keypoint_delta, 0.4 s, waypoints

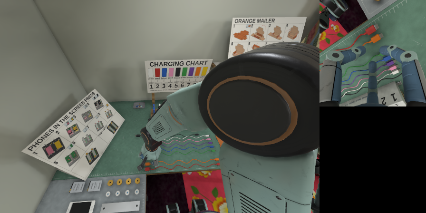R -50 624 232, -10 99 0, -54 -6 84, 32, tips 0 -24 147, 21 12 147, -21 12 147. Base. Camera 695, 0 71 71, 100 0 0

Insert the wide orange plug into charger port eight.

R500522500502500497497499505t500500500i500500500m500501500 B500500500
